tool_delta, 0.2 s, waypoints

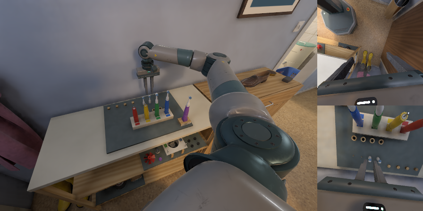R -60 483 631, 0 100 -1, -94 0 -34, 24. L -633 342 -117, 0 100 0, -72 0 -70, 128. Base. Head -44 44. Camera 598, 0 70 72, 100 0 0

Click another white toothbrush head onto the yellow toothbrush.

R497500515500499500500 L500500500 B500500500
